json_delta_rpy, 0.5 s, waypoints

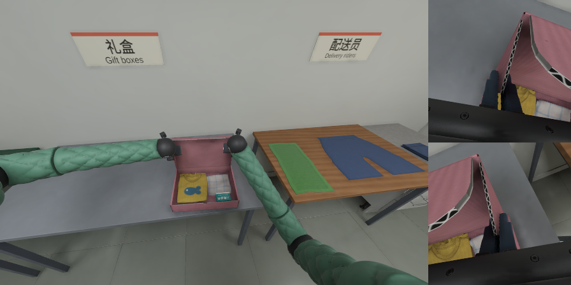R 762 -161 259, 64 -8 -76, -13 -99 0, 3. L 763 182 258, 64 7 -77, 12 -99 1, 6. Base. Camera 149 -5 819, 78 -6 -62, -8 -100 0

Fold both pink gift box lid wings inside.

{"right": {"position": {"x": -3.9, "y": 0.4, "z": -1.6}, "rotation": {"roll": 0.0, "pitch": -1.4, "yaw": -0.1}, "grip": 0.03}, "left": {"position": {"x": -4.4, "y": -0.1, "z": -1.9}, "rotation": {"roll": 0.3, "pitch": -1.4, "yaw": -0.1}, "grip": 0.03}, "base": {"forward": 0.0, "left": -0.5, "turn_left": 0.0}}
